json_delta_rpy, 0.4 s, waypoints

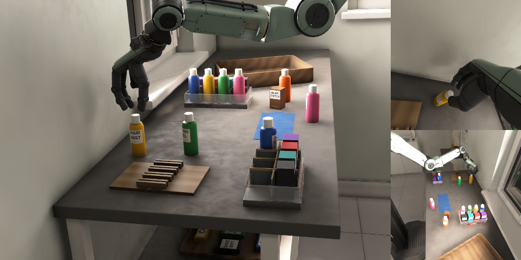R 771 179 143, 0 0 -100, 87 -49 0, 30, tips 19 32 148, 31 80 150, 8 81 150, -13 48 79. Base. Camera 393 1310 482, 18 -92 -34, -98 -17 -6

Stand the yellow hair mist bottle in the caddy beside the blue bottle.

{"arm": {"position": {"x": -0.1, "y": 0.1, "z": -30.4}, "rotation": {"roll": 0.0, "pitch": -0.2, "yaw": -0.4}, "thumb": {"thumb_x": 0.0, "thumb_y": 0.1, "thumb_z": 0.0}, "middle": {"middle_x": 0.0, "middle_y": 0.3, "middle_z": 0.1}, "ring": {"ring_x": 0.0, "ring_y": 0.0, "ring_z": -0.4}}}
